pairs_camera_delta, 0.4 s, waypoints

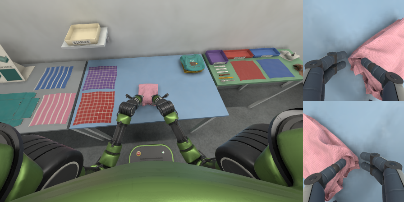R 42 12 832, 1 11 99, 61 79 -10, 29, tips 0 -24 146, 12 22 147, -12 22 147. L -99 13 831, -2 11 99, 56 -82 10, 29, tips 0 24 146, 12 -22 147, -12 -22 147. Base. Camera 1539, 0 -48 -88

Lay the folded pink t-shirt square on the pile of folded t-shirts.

R: position x=+12 y=-28 z=-39 rotation rx=-9.1 ry=+0.2 rz=+0.5 grip=+1 thumb thumb_x=+0 thumb_y=+0 thumb_z=+0 index index_x=+0 index_y=+0 index_z=+0 middle middle_x=+0 middle_y=+0 middle_z=+0 | L: position x=-13 y=-27 z=-39 rotation rx=-8.9 ry=-0.2 rz=-0.7 grip=+1 thumb thumb_x=+0 thumb_y=+0 thumb_z=+0 index index_x=+0 index_y=+0 index_z=+0 middle middle_x=+0 middle_y=+0 middle_z=+0 | base forward=+0 left=+0 turn_left=+0.0
